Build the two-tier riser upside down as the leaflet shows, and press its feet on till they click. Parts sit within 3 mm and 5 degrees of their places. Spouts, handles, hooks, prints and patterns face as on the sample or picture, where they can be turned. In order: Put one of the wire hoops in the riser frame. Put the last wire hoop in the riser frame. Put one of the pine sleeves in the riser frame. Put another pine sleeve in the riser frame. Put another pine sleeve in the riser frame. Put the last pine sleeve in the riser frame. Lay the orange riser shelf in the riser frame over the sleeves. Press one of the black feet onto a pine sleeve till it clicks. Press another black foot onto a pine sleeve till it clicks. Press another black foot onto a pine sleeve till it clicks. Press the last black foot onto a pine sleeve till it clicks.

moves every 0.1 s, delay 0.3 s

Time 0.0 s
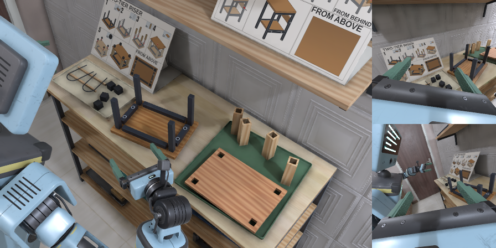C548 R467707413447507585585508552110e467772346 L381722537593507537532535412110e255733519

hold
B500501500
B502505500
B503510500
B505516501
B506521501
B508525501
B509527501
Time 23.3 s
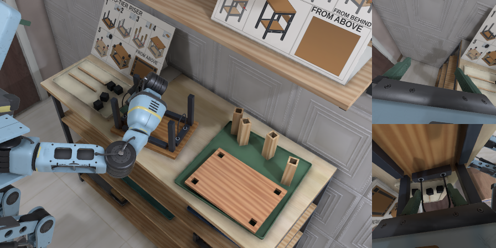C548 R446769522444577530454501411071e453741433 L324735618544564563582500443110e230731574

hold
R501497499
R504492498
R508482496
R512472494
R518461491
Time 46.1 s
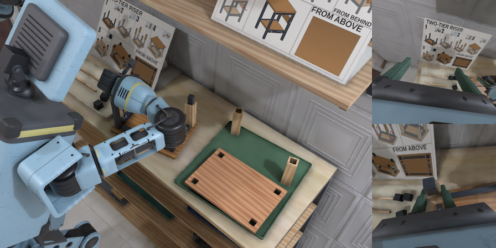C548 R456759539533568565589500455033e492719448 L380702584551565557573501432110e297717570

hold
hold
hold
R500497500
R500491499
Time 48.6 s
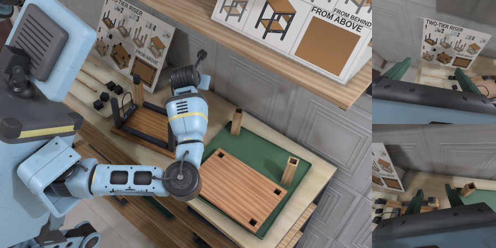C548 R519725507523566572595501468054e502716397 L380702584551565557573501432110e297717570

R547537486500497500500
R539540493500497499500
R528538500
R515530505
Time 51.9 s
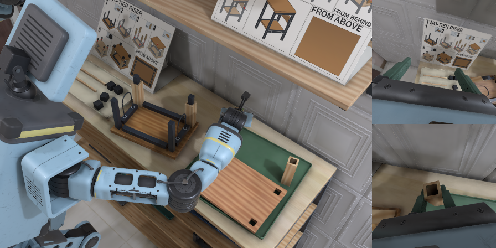C548 R554764506520564574597501474033e503732400 L380702584551565557573501432110e297717570

R490450500500490500500
R483444500500488500500
R472444498500485500500
R462448497500483500500
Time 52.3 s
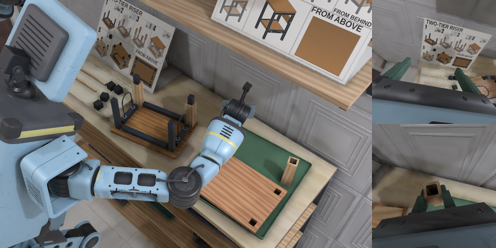C548 R552751506514564575598501481033e503729401 L380702584551565557573501432110e297717570

R452458496500482501500
R444467495500482501500e499489492
R439477494500482500500e498493487
R435484494500482500500e499496490
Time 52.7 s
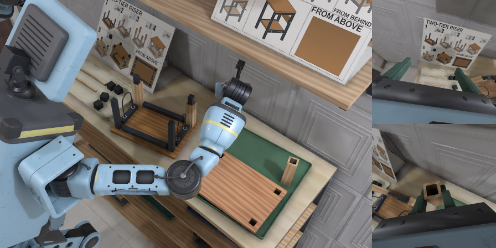C548 R539728505497564577600500504033e503722402 L380702584551565557573501432110e297717570

R434488496500482501500e499498493
R434489498500482501500
R433488500500482501500
R433488501500482501500
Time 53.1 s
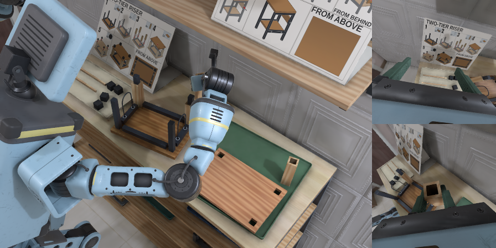C548 R512718502477564573595500530033e502718397 L380702584551565557573501432110e297717570

R433488504500482501500
R434488505500482500500
R434488507500482500500e500491526
R436489508500482501500e499489530
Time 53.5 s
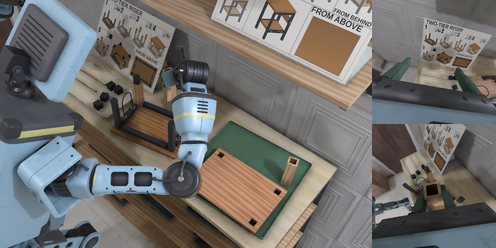C548 R480713501456564563583500556033e503717401 L380702584551565557573501432110e297717570

R436495508500481501500
R438502507500481500500
R450512506500483500500
R464521504500486501500
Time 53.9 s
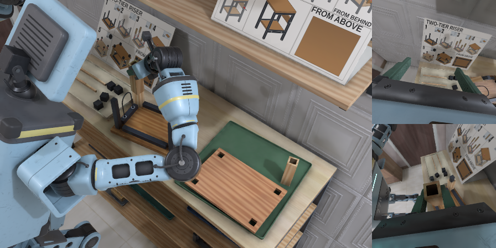C548 R456709504443564551567501574033e503714410 L380702584551565557574501432110e297717570

R481524502500491501500
R493522500500495500500
R499514499
R500506500
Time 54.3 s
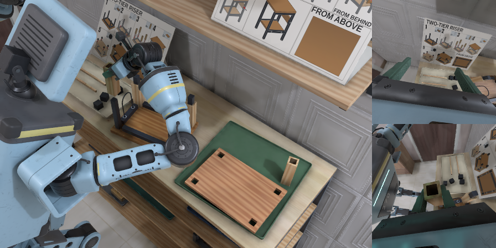C548 R436715506432564536548501588033e501715423 L380702584551565557573501432110e297717570

hold
hold
hold
R501503499
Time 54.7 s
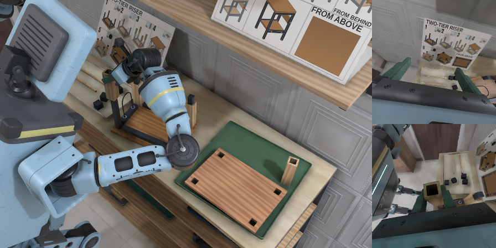C548 R435720505431564534545501589033e502719424 L380702584551565557573501432110e297717570

R501507499500501500500
R501510499
R500511500
R500518500e501506495
R500527500
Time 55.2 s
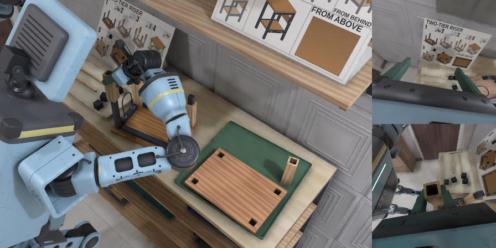C548 R436722505432564535546501589033e502720423 L380702584551565557573501432110e297717570

R501537500
R500546500
R500550500
R500549499e499522491
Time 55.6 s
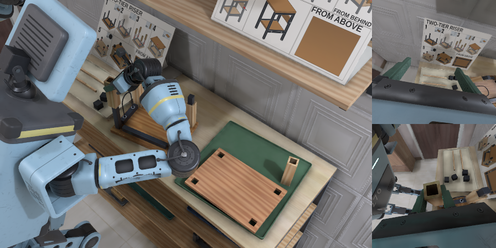C548 R436734505432564535546501589033e502726420 L380702584551565557573501432110e297717570

R500542500e499517492
R500532500
R500522500
R501514500
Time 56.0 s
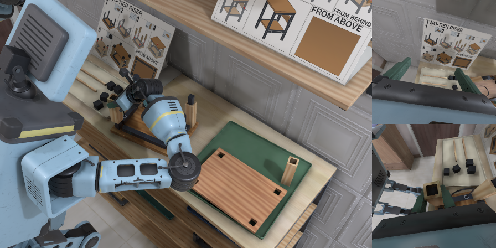C548 R436752505432564535546501589033e502734417 L380702584551565557573501432110e297717570

R501507500
hold
R500500500
hold
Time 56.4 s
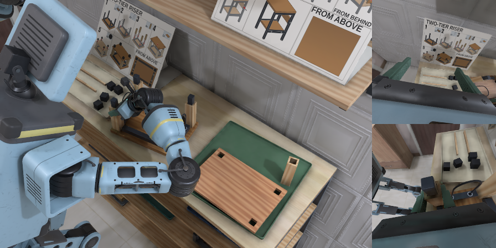C548 R436761505432564535546501589033e502738416 L380702584551565557573501432110e297717570

R500500500500500500521
hold
hold
hold
R500499500
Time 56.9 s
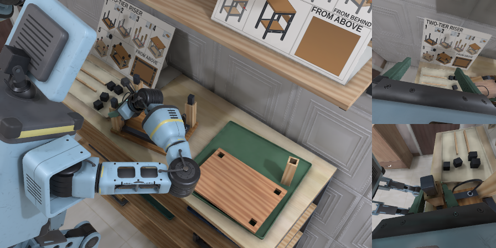C548 R436761505432564535546501589048e502738416 L380702584551565557573501432110e297717570

R501493500
R502485499
R504473498500501500500
R508463495500502500500
R520459489500505500500
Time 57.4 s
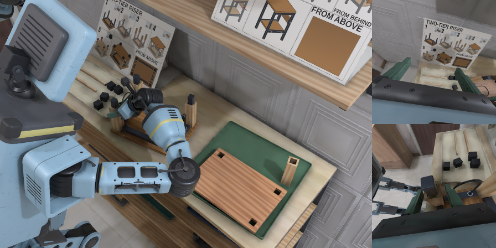C548 R436760505432564535546501589054e502738416 L380702584551565557573501432110e297717570

R533463482500508500500e503480469
R546473475500511500500e501485454
R553483470500512500500e497493447
R557492468500513501500e492495446
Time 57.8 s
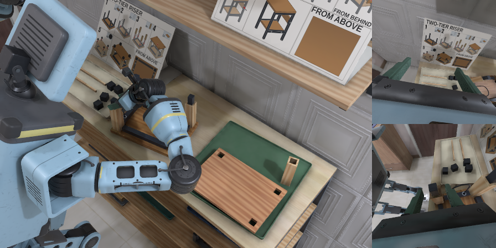C548 R440746503433564538549501587054e503732413 L380702585551565557573501432110e297717570

R558498468500512500500
R559502468500512500500
R559505468499513500500
R559505469500514500500
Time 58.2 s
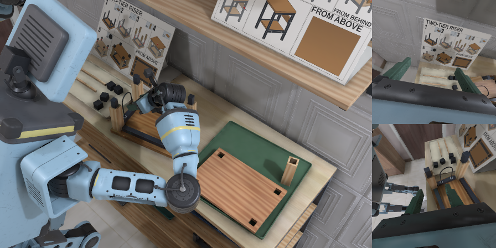C548 R465737490442564550566501575054e501727387 L380702584551565557573501432110e296717570

R560506469500514500500
R560506470500515500500
R560505472500515499500
R561505473499516499500
